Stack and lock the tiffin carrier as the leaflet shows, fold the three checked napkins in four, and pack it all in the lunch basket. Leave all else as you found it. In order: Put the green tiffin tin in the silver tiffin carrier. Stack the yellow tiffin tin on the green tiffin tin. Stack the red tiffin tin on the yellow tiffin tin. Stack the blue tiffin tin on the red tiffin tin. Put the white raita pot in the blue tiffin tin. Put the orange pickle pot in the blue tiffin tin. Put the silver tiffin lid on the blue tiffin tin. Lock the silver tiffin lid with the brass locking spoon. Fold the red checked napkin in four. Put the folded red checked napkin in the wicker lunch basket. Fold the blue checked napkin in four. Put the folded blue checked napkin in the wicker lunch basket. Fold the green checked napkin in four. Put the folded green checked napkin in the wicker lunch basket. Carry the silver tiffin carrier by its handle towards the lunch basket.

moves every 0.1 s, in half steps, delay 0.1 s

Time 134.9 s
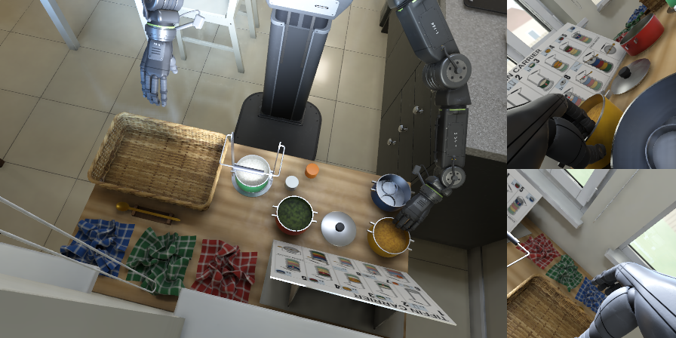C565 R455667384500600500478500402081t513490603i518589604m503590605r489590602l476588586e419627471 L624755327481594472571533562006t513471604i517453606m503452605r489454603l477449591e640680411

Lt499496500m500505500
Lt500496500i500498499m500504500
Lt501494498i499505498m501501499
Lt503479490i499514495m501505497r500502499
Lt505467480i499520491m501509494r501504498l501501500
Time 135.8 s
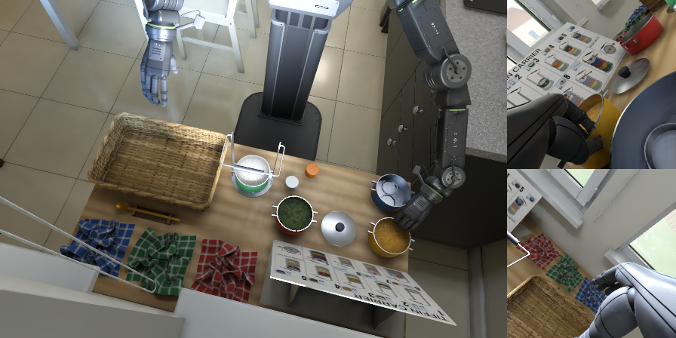C565 R455667384500600500478500402081t513490603i518589604m503590605r489590602l476588586e419627471 L624756327481594473571533562000t514464603i517454605m501457604r490454601l478449591e640680411

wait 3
L500492503
L500488503
L500482503
L499476504
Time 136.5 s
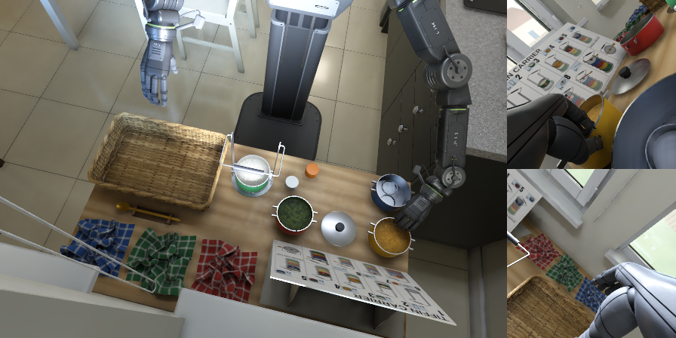C565 R455667384500600500478500402081t513490603i518589604m503590605r489590602l476588586e419627471 L624755327481594473571533562000t514464603i517454605m502457605r490454601l477449591e641679412

L500474503
L500470503
L499474502t502468479l500501500
L499478502
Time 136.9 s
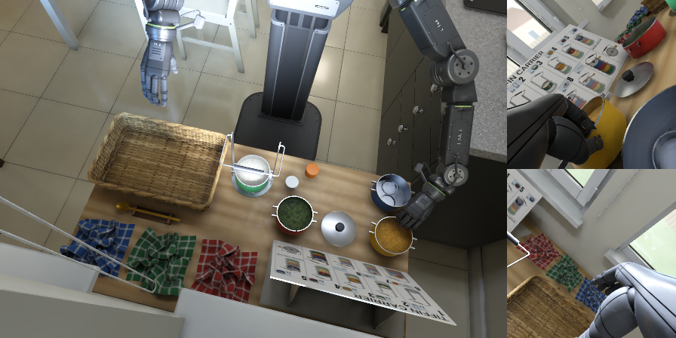C565 R455667384500600500478500402081t513490603i518589604m503590605r489590602l476588586e419627471 L624751327481594473571532562000t514464603i517454605m502457605r490454601l477449591e644677413

hold
hold
hold
L498482506
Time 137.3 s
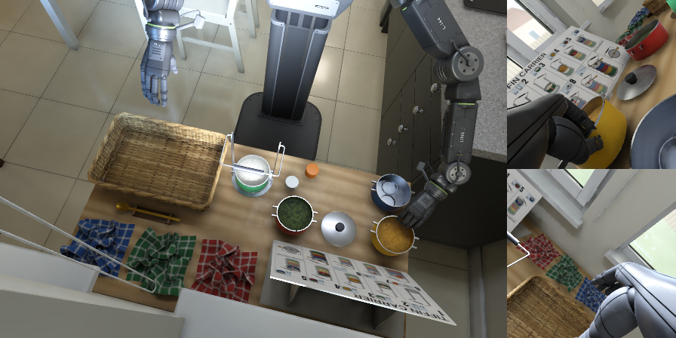C565 R455667384500600500478500402081t513490603i518589604m503590605r489590602l476588586e419627471 L624749327481594473571532562000t514464603i517454605m502457605r490454601l477450591e646675413

L495466509
L494444513
L491428516
L479422524497498503500t501469480i499524487l500501500
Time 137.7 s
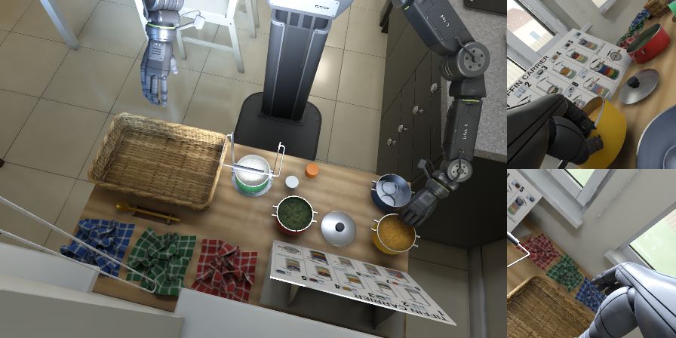C565 R455667383500600500478500402081t513490603i518589604m503590605r489590602l476588586e419627471 L623745328481594473571532562000t514464603i517454605m502457605r490454601l477450591e650671415

L463426532497496503500
L437444544496492502500
L416462552496486502500
L404474558495484503500
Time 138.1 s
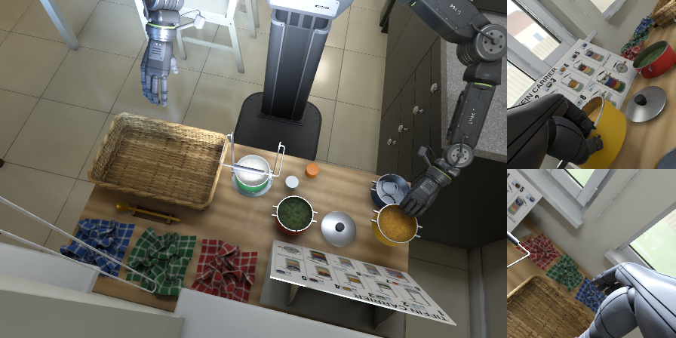C565 R455667384500600500478500402081t513490603i518589604m503590605r489590602l476588586e419627471 L618733332482594471570533564000t514464603i517454605m502457605r490454601l477450592e658662420

L398478558495484503500
L396480558495484503500
L397478560495482503500
L402472561496482502500
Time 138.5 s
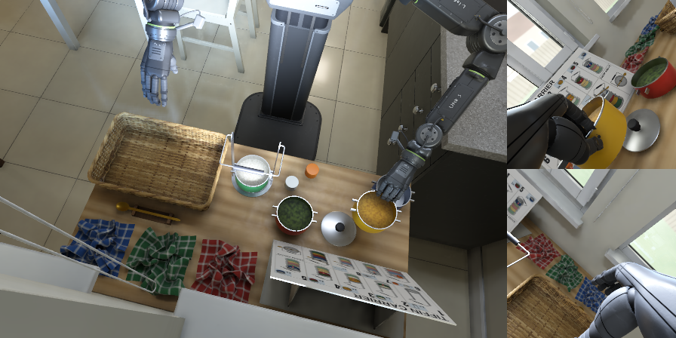C565 R455667384500600500478500402081t513490603i518589604m503590605r489590602l476588586e419627471 L601730342484593467562536570000t514464603i517454605m502457605r490454601l477450592e660656421

L406462559496482502500r500503499l501502500
L411448556496488502500
L416436552497492500500e484490476
L426424547e485482477
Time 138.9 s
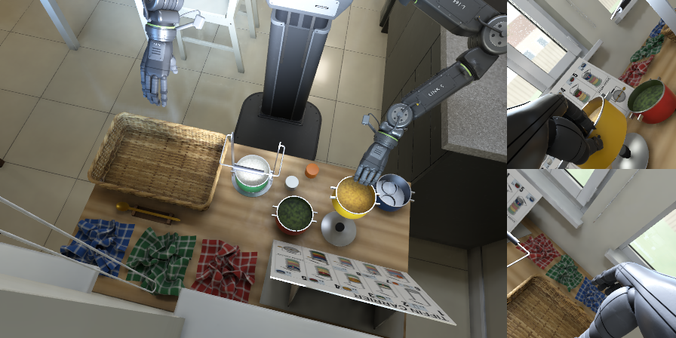C565 R455667384500600500478500402081t513490603i518589604m503590605r489590602l476588586e419627471 L584724351487592463554538575000t514464603i517454605m502457605r490454602l478451592e658654418

L434414544t500469481l500502499e487474478
L441404539
L448400537
L450398534
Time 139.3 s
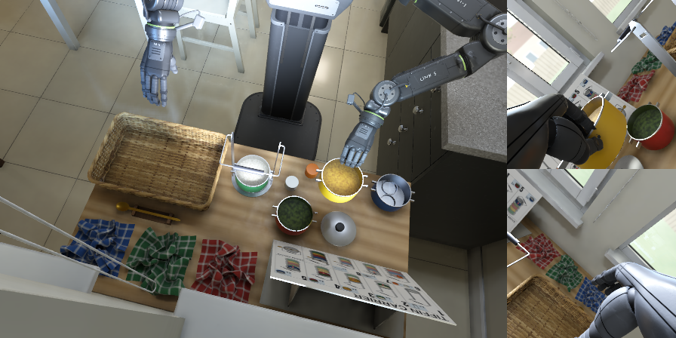C565 R455667384500600500478500402081t513490603i518589604m503590605r489590602l476588586e419627471 L572710359488592463553538576000t513464603i517454605m502457605r489454602l477451591e657650415

L450398534
L442402535e468468463
L433412535e458464451
L423428535499500502500
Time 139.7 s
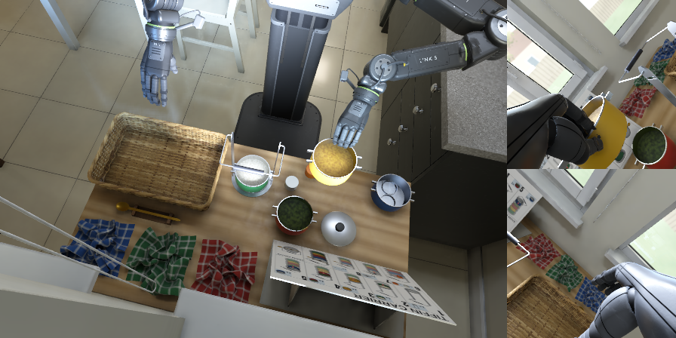C565 R455667384500600500478500402081t513490603i518589604m503590605r489590602l476588586e419627471 L563693365488592463553538576000t513465603i517454605m502457605r489454602l477452591e654645411

L418444535
L413464534
L412478533e401490435
L410488532e394492439
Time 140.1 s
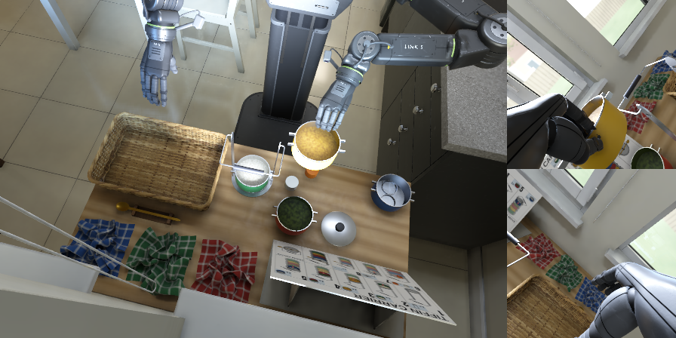C565 R455668384500600500478500402081t513490603i518589604m503590605r489590602l476588586e419627471 L549683370488592463553538576000t513465603i517454605m502457605r489454602l477452591e642641400

L408494532e390482444
L408496532t500470481i499524486r501504498e383470453
L408498532e378456462
L409500530e376442474
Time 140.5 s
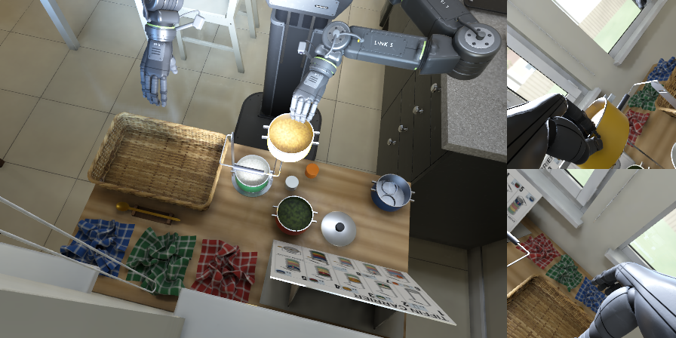C565 R455668384500600500478500402081t513490603i518589604m503590605r489590602l476588586e419627471 L532682375488592463553538576000t513464603i517454605m502457605r490454602l478453591e623638390

L415506530e379438485
L432514524e400450494
L453524518t499471482r500505498e421464501
L474530512e442476503
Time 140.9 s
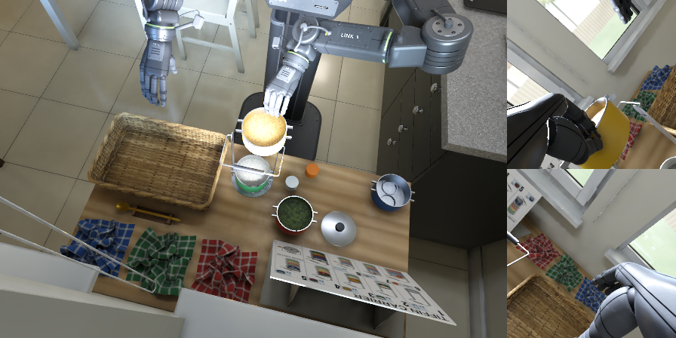C565 R455668384500600500478500402081t513490603i518589604m503590605r489590602l476588586e419627471 L517684380488592463553538576000t513464603i517454605m502457605r490453602l478453591e602629386

L489534507e458482504
L497536503e465484504
L500536503e466484506
L503530503e472488505
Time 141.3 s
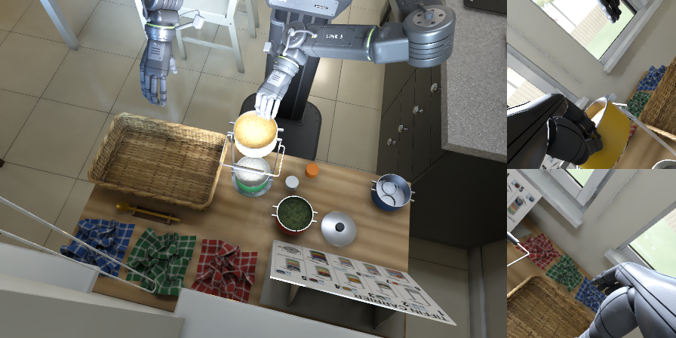C565 R455668384500600500478500402081t513490603i518589604m503590605r489590602l476588586e419627471 L513691381487592463553538576000t513464603i517454605m502457605r489453602l478453591e592624387

L503522503e478490505
hold
L503504503
hold
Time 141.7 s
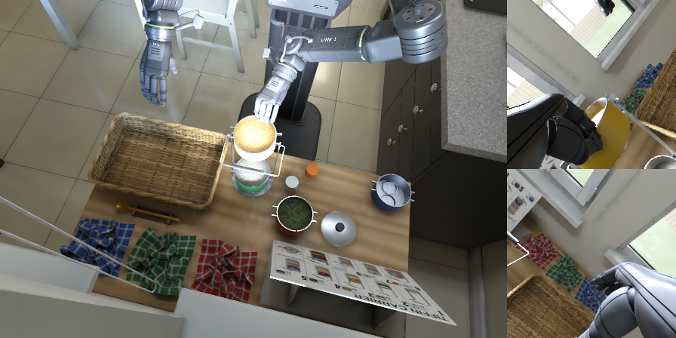C565 R455668384500600500478500402081t513490603i518589604m503590605r489590602l476588586e419627471 L513695381487592463553538576000t513464603i517454605m502457605r489453602l478453591e590623387

hold
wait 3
L506498502
hold
hold
